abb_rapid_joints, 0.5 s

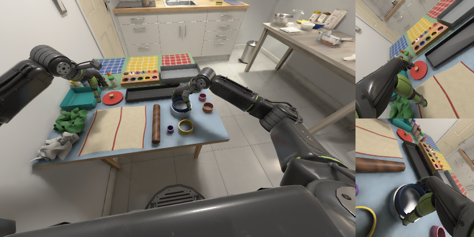R joints 63 35 -63 92 63 -64 8, 554 -93 50, 0 0 -100, 74 67 0, 96, tips 15 -12 123, 21 99 125, 4 99 125, -13 94 121, -27 93 108. L joints 79 53 -68 94 61 -75 39, 582 282 153, -1 0 -100, -100 0 1, 96, tips 15 12 123, 21 -106 124, 4 -106 125, -13 -107 122, -28 -104 102. Torso joints 337. Base. Camera 97 -10 518, 60 -9 -79, -14 -99 0
T_ROB_R: MoveAbsJ [62.5,34.6,-62.5,92.0,62.8,-64.2,8.0], vmax, fine, tool0;
T_ROB_R: g_MoveTo 96.0;
T_ROB_R: Set_thumb [14.7,-12.0,123.0];
T_ROB_R: Set_index [21.0,98.7,124.6];
T_ROB_R: Set_middle [3.9,99.4,124.9];
T_ROB_R: Set_ring [-12.9,94.3,121.2];
T_ROB_R: Set_little [-27.4,93.0,107.8];
T_ROB_L: MoveAbsJ [78.8,52.9,-67.6,94.1,61.2,-74.9,39.4], vmax, fine, tool0;
T_ROB_L: g_MoveTo 96.0;
T_ROB_L: Set_thumb [15.1,12.0,123.1];
T_ROB_L: Set_index [21.1,-105.7,124.2];
T_ROB_L: Set_middle [4.0,-106.2,125.3];
T_ROB_L: Set_ring [-12.5,-106.9,121.5];
T_ROB_L: Set_little [-28.1,-104.4,102.2];
Set_torso [337.2];
Set_base [0.0,0.0,0.0];

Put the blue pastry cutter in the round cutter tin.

T_ROB_R: MoveAbsJ [62.7,34.5,-62.5,91.9,63.0,-64.6,8.0], vmax, fine, tool0;
T_ROB_R: Set_thumb [14.7,-15.3,121.9];
T_ROB_R: Set_index [20.9,102.0,124.5];
T_ROB_R: Set_middle [3.8,102.5,124.8];
T_ROB_R: Set_ring [-12.8,97.4,121.2];
T_ROB_R: Set_little [-27.4,96.0,106.8];
Set_base [0.0,0.2,0.0];
